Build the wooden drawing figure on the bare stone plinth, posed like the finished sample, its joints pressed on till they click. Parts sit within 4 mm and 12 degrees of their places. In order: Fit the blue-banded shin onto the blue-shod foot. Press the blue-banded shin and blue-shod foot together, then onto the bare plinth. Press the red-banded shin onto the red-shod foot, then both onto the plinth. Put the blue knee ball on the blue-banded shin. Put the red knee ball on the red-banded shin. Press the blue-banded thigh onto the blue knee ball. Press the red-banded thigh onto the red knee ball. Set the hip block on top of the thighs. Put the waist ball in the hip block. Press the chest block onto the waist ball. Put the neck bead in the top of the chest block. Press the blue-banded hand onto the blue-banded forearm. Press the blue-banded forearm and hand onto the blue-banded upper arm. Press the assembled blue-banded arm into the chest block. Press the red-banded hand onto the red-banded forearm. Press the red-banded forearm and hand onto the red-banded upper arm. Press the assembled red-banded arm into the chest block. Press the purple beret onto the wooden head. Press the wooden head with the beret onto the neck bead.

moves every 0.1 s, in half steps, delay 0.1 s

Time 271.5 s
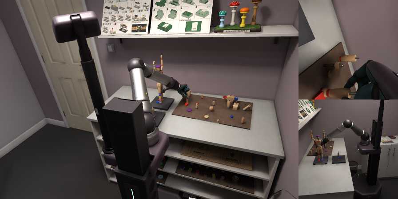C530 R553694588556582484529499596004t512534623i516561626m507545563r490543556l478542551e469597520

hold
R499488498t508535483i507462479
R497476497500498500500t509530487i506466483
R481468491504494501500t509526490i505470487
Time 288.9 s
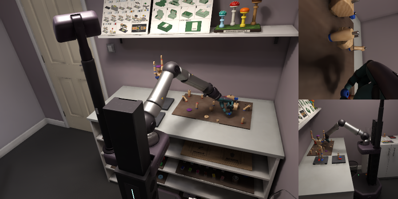C530 R613700532520582446594500535005t515533624i515561625m507545563r490542556l478541551e516602514

R355452511498494501500
R351458510498494501500
R347462511498494501500
R347466511498494501500e399438475
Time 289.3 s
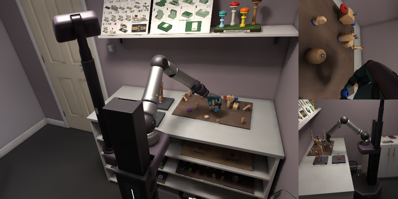C530 R589692534522582447592500539005t515533624i515561625m507545563r490542556l478541551e498591513

R346468514499494502500e405442467
R348470513499494502500e410446462
R346470516499492502500e413452459
R346472516500492500500e418456455
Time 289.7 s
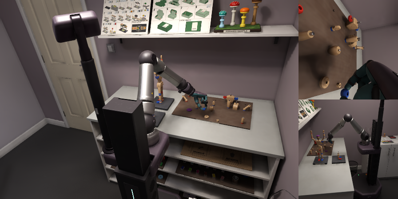C530 R568688536524582447591501541005t515533624i515561625m507545563r490542556l478541551e484583508

R347474518500492500500e423460452
R347474518500492500500
R347476518498490501500
R347476520499490502500
